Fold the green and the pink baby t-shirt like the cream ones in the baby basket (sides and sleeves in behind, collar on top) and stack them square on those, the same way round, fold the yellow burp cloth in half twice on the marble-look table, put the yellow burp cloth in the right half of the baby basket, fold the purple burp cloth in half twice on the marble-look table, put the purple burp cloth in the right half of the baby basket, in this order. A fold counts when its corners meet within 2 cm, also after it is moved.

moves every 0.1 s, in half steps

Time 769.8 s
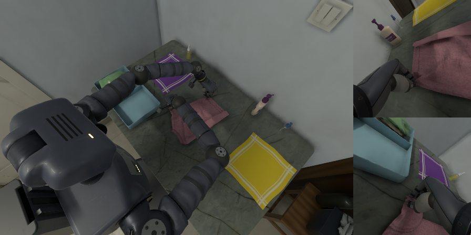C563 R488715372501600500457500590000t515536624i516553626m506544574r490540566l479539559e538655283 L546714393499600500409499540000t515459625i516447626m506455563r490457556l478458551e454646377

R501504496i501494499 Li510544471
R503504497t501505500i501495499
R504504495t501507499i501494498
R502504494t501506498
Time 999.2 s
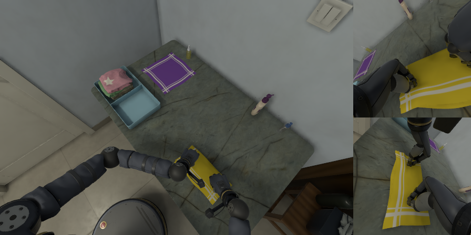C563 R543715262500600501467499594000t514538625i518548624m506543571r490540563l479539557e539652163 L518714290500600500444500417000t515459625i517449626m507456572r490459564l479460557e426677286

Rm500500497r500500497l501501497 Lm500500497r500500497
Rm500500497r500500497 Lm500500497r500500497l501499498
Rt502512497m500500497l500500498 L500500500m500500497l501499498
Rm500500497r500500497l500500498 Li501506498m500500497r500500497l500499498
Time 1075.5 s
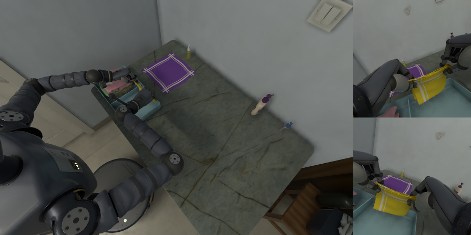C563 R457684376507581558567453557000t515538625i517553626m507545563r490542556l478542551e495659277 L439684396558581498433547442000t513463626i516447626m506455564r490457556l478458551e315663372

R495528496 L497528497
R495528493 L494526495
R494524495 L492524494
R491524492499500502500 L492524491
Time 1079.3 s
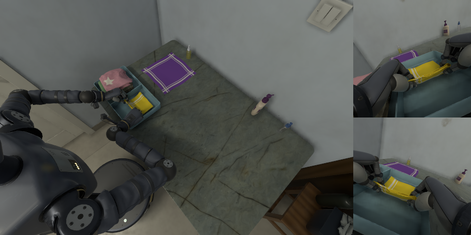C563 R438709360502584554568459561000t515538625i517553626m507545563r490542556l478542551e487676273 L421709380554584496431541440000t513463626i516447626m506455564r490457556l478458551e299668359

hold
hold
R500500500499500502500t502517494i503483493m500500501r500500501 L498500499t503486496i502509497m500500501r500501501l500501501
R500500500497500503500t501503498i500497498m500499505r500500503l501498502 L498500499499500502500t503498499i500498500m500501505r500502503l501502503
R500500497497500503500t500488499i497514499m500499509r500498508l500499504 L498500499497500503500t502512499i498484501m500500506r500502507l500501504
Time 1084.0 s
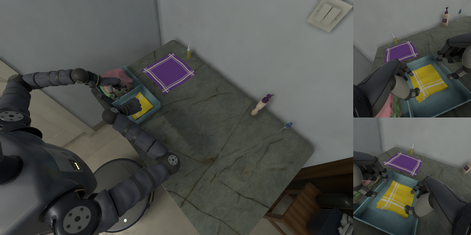C563 R437688359477592533575495566023t515520624i515573625m507544574r490540566l479539560e492665278 L419688379530592474425506434024t515480625i515427625m506456574r490460566l479461559e306654371

B521500500
L503502503499500502500 B535500500
B547500500
B554500500
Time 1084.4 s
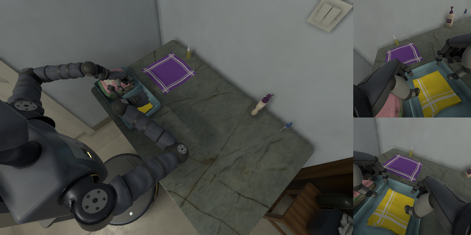C563 R448688372477592533575495566023t515520624i515573625m507544574r490540566l479539560e501665289 L430688392530592474425506434024t515480625i515427625m506456574r490460566l479461559e315654381

B557500500
L500500500 B557500500
B552500500
B543500500
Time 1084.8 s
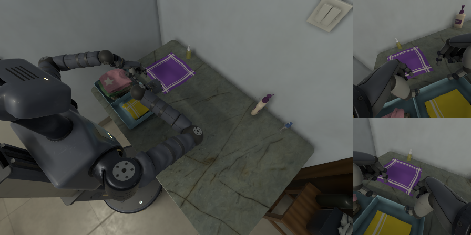C563 R464688390477592533575495566023t515520624i515573625m507544574r490540566l479539560e517665307 L446688411529592474425505434024t515480625i515427625m506456574r490460566l479461559e331654400

B531500500
B517500500
hold
hold
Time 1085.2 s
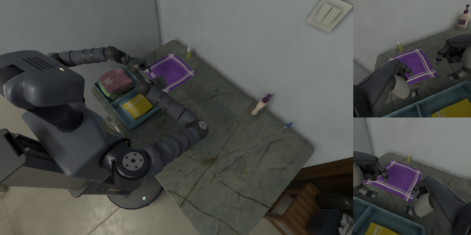C563 R468688395477592533575495566023t515520624i515573625m507544574r490540566l479539560e522665314 L450688415529592474425505434024t515480625i515427625m506456574r490460566l479461559e337654407

hold
hold
hold
R505500507t500504500i500496500 L503500505t500494499i500504500
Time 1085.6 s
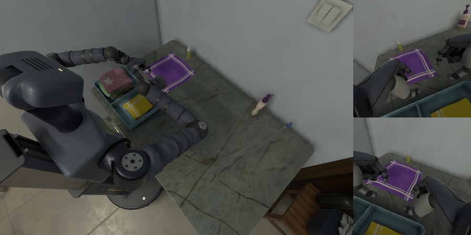C563 R468688395477592533575495566023t515520624i515573625m507544574r490540566l479539560e522665314 L450688415529592474425505434023t515480625i515427625m506456574r490460566l479461559e337654407

R511498512500498500500 L504500508502502501500
R519500521499496502500t500504500i500496500 L507500516500504503500t500494500i500504500
R527504530497494500500t500503500i500495500 L509502523500504503500i500504500
R532506537497494500500t500503500 L511506527502504504500t500497500i500504500
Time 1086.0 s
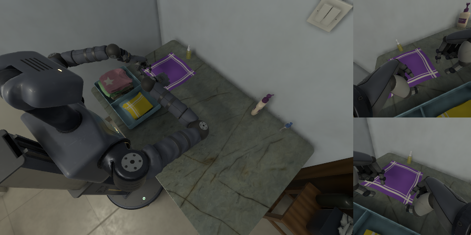C563 R472689400476592531572496569016t515525624i515567625m507544574r490540566l479539560e523664314 L451688419527593474423504436014t515473624i515432625m506456574r490460566l479461559e339655408

R532506540499494502500t500503500i500495500 L511508530503506505500t500496500i500504500
R532508540500494500500t500503500i500495500e504490501 L513508532502506504500t500496500i500504500
R532510540500492500500t500503500i500495500e505486504 L513508532502506504500t500496500i500504500
R533510541497492500500t499504500i500495500 L510512532503506505500t500496500i500504500
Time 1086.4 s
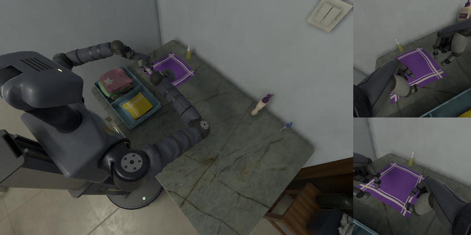C563 R479691409473592528569498573009t515529624i515562625m507544574r490540566l479539560e524662314 L454691426522594474420502440007t515469624i515436625m506456574r490460566l479461559e344657410

R531512541497494500500t500504500i501495500 L511512530502506504500t500496500i500505500
R529514540499494502500t500504500i501495500 L511514530502506504500t500496500i500505500
R527514539499494502500t500504500i501495500 L508516531503506503500t500496500i501505500
R527514539500494500500t500504500i500495500 L508514531505504504500t500496500i501505500
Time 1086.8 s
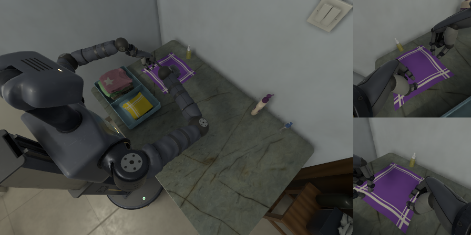C563 R486694418471593525565500576002t515533624i516556626m507544574r490540566l479539560e523661316 L456694433518595475417501444000t515464624i516442626m506456574r490460566l479461559e349659411

R527516539498494499500t500504500i500495500 L508516531503504505500t500496500i501505500
R529518540498494499500t500504500i500496499 L508518531502506504500t499496500i500505500
R529518543500494500500t500504500e486488522 L509518533503508503500t499495500i500505500
R529520546498494499500t500504500 L509520536506508502500t500499500i500502500
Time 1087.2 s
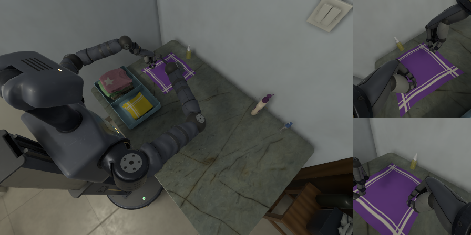C563 R492698428471593522561500579000t515538624i517551625m507544574r490540566l479539560e520659320 L458698441514596476415500448000t515460625i516447626m506456574r490460566l479461559e354660413

R528522547500494497500t500504500i500499500 L507524535506508502500t501494498i501507498m500500499r500500499l500500499
R525528545500494497500t500505500i500499500 L506528534506508502500t501491497i501509497m500500497r500500497l500500497
R523530541500496497500t500503499i500498499 L505530531506508502500
R518532531500496497500t500508497i501492497m500500497r500500497l500500498 L505532522506508502500t501495499i501505499m500500497r500500497
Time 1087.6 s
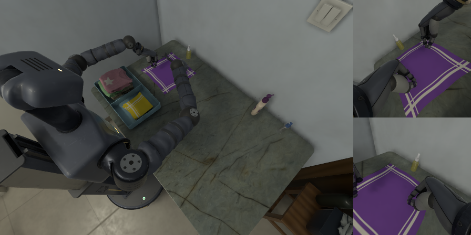C563 R497704437471594520557500582000t515540625i517552625m507544574r490540566l479539560e513658327 L459704448511597479411500454000t515459624i517448626m506456571r490460563l479461557e360662413

R512534520500494497500t500505498i501494498l501500497 L503534515506506502500m500500497r500499497l500499498
R505536510i501495499m500500497r500500497 L502534507503504503500m500500497r500499498
R502534501m500500497r500500497l501500498 L500534500502502501500t500495498i500503499r500499499
R501530498l500501498 L501530498t500496498i500502499m500500501r500500501l501500501
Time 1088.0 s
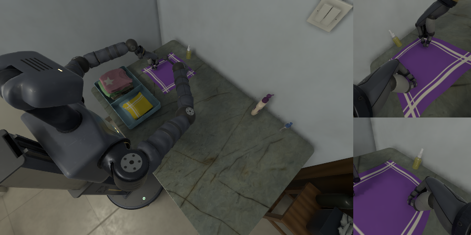C563 R499712439472594519556500583000t515541624i517552626m507544570r490540562l479539556e509660329 L459712449509598481410499456000t515460625i517449625m506456568r490459561l478460555e362665413

R500522500m500500498r499501498 L500522500r500500502l501501502
R500510500 L500510500t500496499i500501500m500500503
Rt501504499 Lr500500502l500501502
Lm500500502
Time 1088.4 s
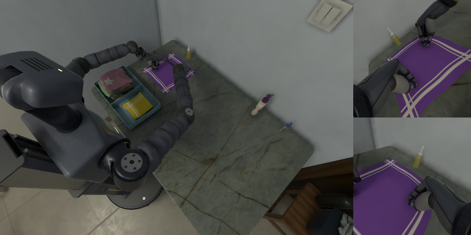C563 R499714439472594519556500583000t515540624i517551626m507544568r490541561l479540555e508662329 L459714450509598481410500456000t514460625i517449626m506456571r490460564l479461558e362666412

Lt501493498i501503499m500501500l500499500
Rt500504498 Lm500500498r500500498l500499499
R498504499 L498502499l500499498
R498508499 L498506499t500497499i500501500
R499508502i500497499 L501506498i500500499m500500501r500500501l501501501
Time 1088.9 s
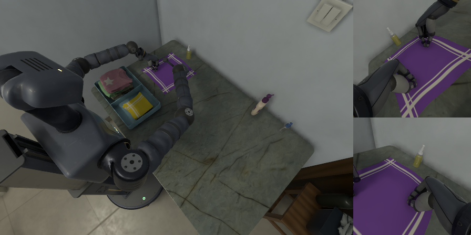C563 R499715439472594519556500583000t515540624i517551626m507544568r490541561l479540555e508662329 L459715449509598481410500456000t515460625i517449626m506456570r490460562l478460556e362666412

R499506502 L501504498t501492498i501506498r500500501l501501501
Rt501508498i501493498m500500499r500500499l500500499 L500506500t501491497i501508497m500500498r500499498l500500499
Rm500500498r500501498l500500498 L500508500t501490497m500500497r500500497l500500498
Rt501508498m500500497l500501498 Li501508497m500500497r500500497l500500498
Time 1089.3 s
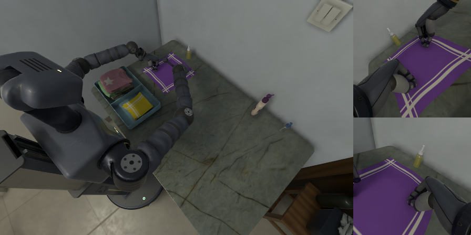C563 R498715439472594519556499583000t515540624i517551626m507544567r490542559l478540554e507662329 L459715449509598481410500456000t514460625i517451625m506456568r490459561l479460555e362667412

Rr500501498 Lt501489497m500500497r500499497l501499498
Rm500501498l500501499 L500510500m500500497
Lt502488497m500499498l500499498
Rr500500499 Li501508497r499499499
Lm500500499
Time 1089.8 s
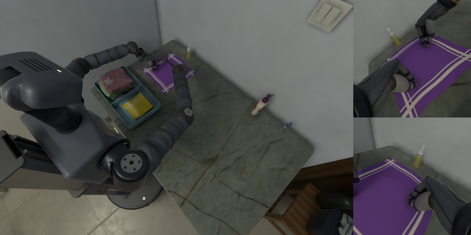C563 R498715439472594519556499583000t515541624i517551626m507545565r490542558l478542553e507662329 L459715449509598481410500456000t514460625i517451625m506456564r490458558l478459553e362667412

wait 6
R500506500
R503506497 L501510496
R506506492 L505508491
R512508486i501492497 L510508485t502488497
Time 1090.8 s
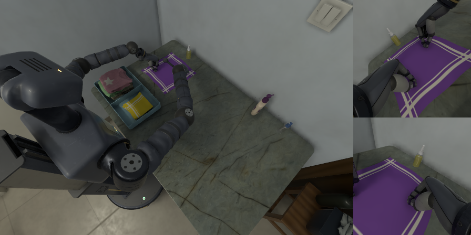C563 R499715439472594519556499583000t516541624i517551626m507545565r490542558l478542553e508663329 L460715449509598481410500456000t513460625i517451625m506456564r490458558l478459552e362667412

R515508482 L514506480
R519510477 L517504477
R521510476 L519504474
R520512473 L519502474i501509497
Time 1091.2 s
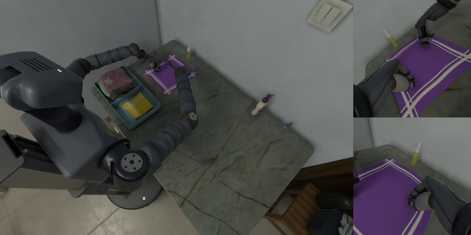C563 R502715434472594520555499583000t517541624i517552626m507545565r490542558l478542553e513664324 L463715444509598481410500456000t513460626i517451625m506456564r490458558l478459552e363667412

R520514473 L519502474t502487496
R522514471 L520500473
R522516471 L521500476
R522516471 L519500477
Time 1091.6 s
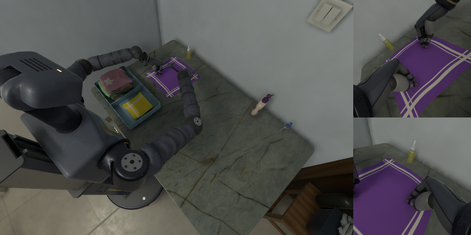C563 R505715429472594520555499583000t517542624i517552626m507545565r490542558l478542553e518665319 L467715438509598481410500456000t513459625i517450625m506456564r490458558l478459552e365669412

R523516470 L519502477
R523518470 L521504476
R523518470 L522504474
R523518470 L519506474
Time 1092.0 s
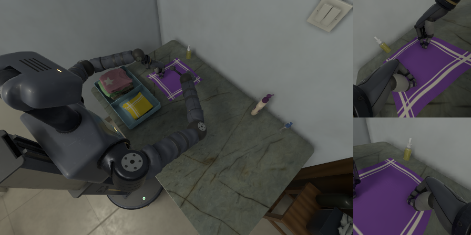C563 R509715424472594520556499583000t517542624i517552626m507545565r490542558l478542553e522666313 L471715433509598481410500456000t513459625i517450625m506456564r490458558l478459552e368670411

R523518470 L518506476
R523520470 L519504474
R523520470 L521502476
R523520470 L519502477
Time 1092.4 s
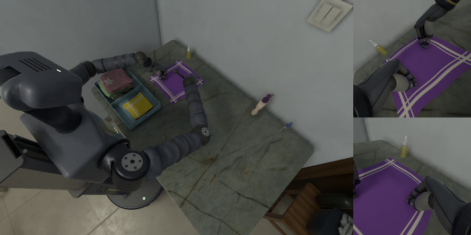C563 R513715418472594521555498583000t517542624i517552626m507545565r490542558l478542553e526667308 L475715427509598481410500456000t513459625i517450625m506456564r490458558l478459552e370672411

R523520470 L519502477
R520520473 L518500479
R518520476 L515500482
R515520479 L513502488
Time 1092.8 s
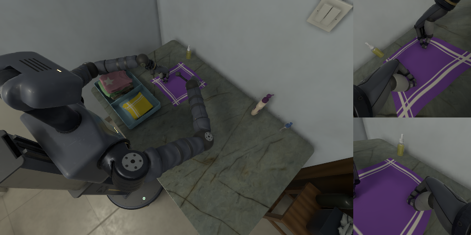C563 R517715413472594521555499583000t517542624i517552626m507545565r490542558l478542553e528667303 L478715422509598481410500456000t513459625i517450625m506456564r490458558l478459552e373673410

R513520485 L509502492
R509518489 L505502497
hold
hold
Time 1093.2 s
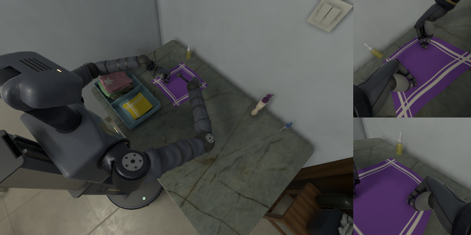C563 R518715412472594520555499583000t517541624i517552626m507545565r490542558l478542553e529667302 L480715421509598481410500456000t513459625i517449625m506456564r490458558l478459552e374673410

hold
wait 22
Le498480512
Le495460522
Le496456523
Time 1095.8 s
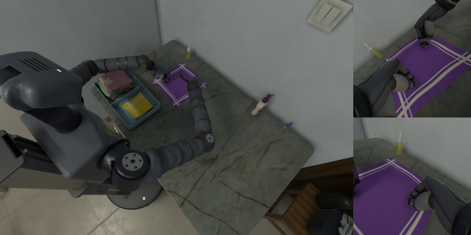C563 R518715412472594520555499583000t517541624i517552626m507545565r490542558l478542553e529667302 L480715421509598481410500456000t513459625i517449625m506456564r490458558l478459552e373669412

Le499458520
Le500458518
Le501458517
hold
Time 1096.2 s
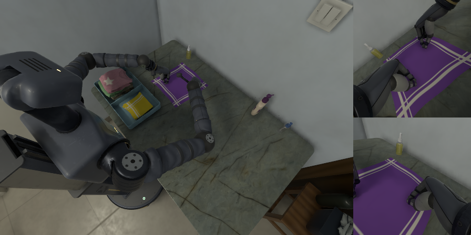C563 R518715412472594520555499583000t517541624i517552626m507545565r490542558l478542553e529667301 L480715421509598481410500456000t513459625i517449625m506456564r490458558l478459552e373660416

hold
hold
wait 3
R505518494 L503502497
R507516488 L505502494
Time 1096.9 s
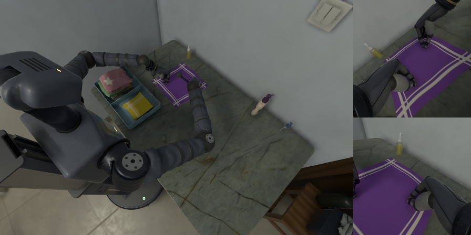C563 R518715412472594520555499583000t517541624i517552626m507545565r490542558l478542553e529667301 L480715421509598481410500456000t513459625i517449625m506456564r490458558l478459552e373659417

R514514480 L509502489
R516514474 L513504482
R516514472 L515504476
R519514469 L516504472
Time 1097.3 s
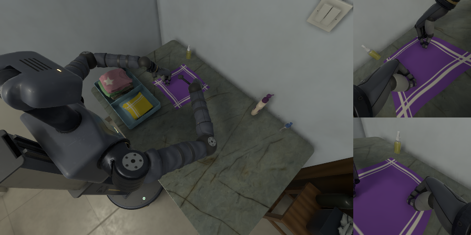C563 R521715408472594520556499583000t517541624i517552626m507545565r490542558l478542553e531667297 L482715417509598481410500456000t513459625i517449625m506456564r490458558l478459552e375660416

R521514466 L517504470
R522516464 L520502470t503489497
R520516464 L519500471
R520516464 L519500471
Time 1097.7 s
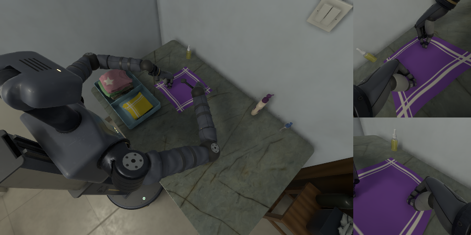C563 R524715401472594520556499583000t517542624i517552626m507545565r490542558l478542553e534667291 L486715410509598481410500456000t513459625i517449625m506456564r490458558l478459552e379662416

R521518463 L519498469
R522518464 L519498469
R521518463 L520502470
R521518463 L519504471
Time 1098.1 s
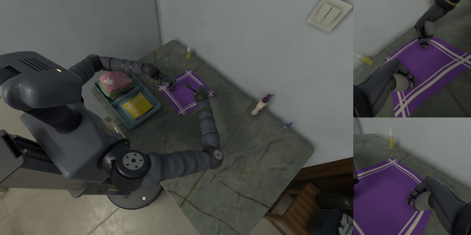C563 R528715394472594521556498583000t517542624i517552626m507545565r490542558l478542553e536667284 L490714403509598481410500456000t513459625i517449625m506456564r490458558l478459552e383664415

R521518463 L520504470
R521520463494500500500 L520504470
R521520463 L519504469
R521520463 L519506469
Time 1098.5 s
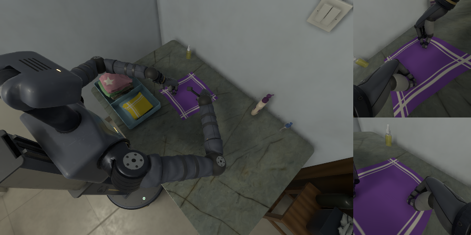C563 R532715388472594520555499583000t517542624i517552626m507545565r490542558l478542553e538666277 L493715397509598481410500456000t513459625i517449625m506456564r490458558l478459552e388666413

R521520463 L519504469
R521520463 L519502471
R522520461 L520502470
R519520461 L520500470
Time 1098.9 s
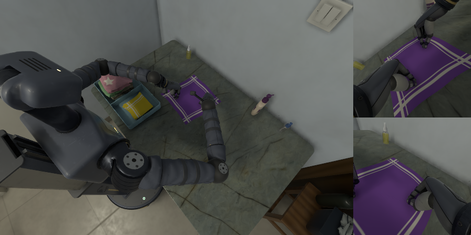C563 R536715381472594520555499583000t517542624i517552626m507545565r490542558l478542553e539664270 L497715390509598481410500456000t513458625i517449626m506456564r490458558l478459552e393668411

R519520461 L519500471
R522520461 L519500471
R521520463 L520502470
R519520461 L520504470
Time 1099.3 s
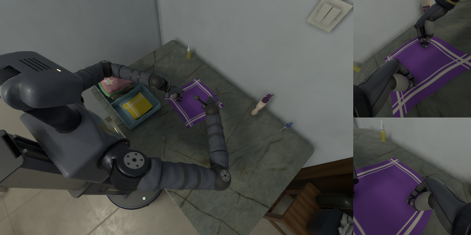C563 R540715374472594520555499583000t517542624i517552626m507545565r490542558l478542553e540663264 L501715383509598481410500456000t513459625i517449625m506456564r490458558l478459552e399670409

R521520460 L520504470
R521520460 L519504469
R521520463 L519504469
R521520463 L520504470
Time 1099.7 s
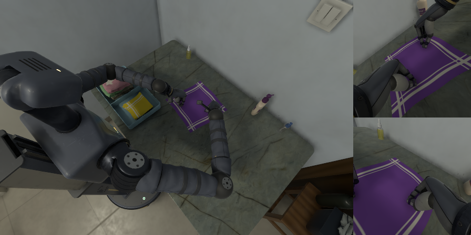C563 R544715367472594520555499583000t517542624i517552626m507545565r490542558l478542553e540661257 L505715376509598481410500456000t513458625i517449626m506456564r490458558l478459552e404672406

R519520461 L520502470
R521520460 L519500471
R521518463 L519500471
R518518466 L518498476
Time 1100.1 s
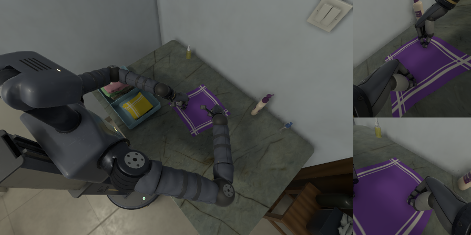C563 R548715360472594520555499583000t517541624i517552626m507545565r490542558l478542553e540658251 L509715369509598481410500456000t513459625i517449625m506456564r490458558l478459552e409673403

R515518470 L514500480
R511518478 L510500485
R507518482 L508502491
Lt502496498i501502499m500500502r500500501l500500501
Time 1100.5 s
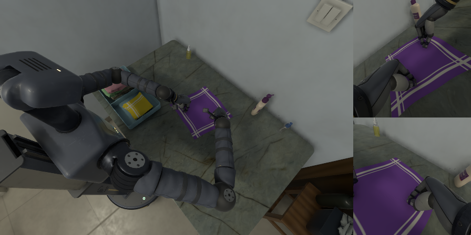C563 R550715357472594520556499583000t517542624i517552626m507545565r490542558l478542553e540657248 L511714366509598481410500456000t513459625i517449625m506456564r490458558l478459552e412674401

L503502500t502497498m500501505r500501504l501501503
Lm500501506r500502505l501501504
Lt501495498i501505498m500500504r500501503
R502516494 L503502500m500500501l500500501
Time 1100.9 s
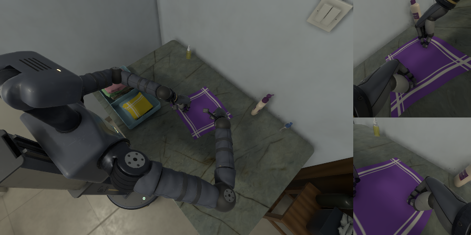C563 R550715356472594520556499583000t517542624i517552626m507545565r490542558l478542553e540657248 L511714366509598481410500456000t514459624i517448626m506457570r490459562l479460556e412674401

R505514491 L504504498m500500499r500500499l500500499
R506514490 L507504495
R507514488 L506502492t501494499i501507498m500500499
R507514488 L506502492t501490498i501511497m500499498r500499499l500499499
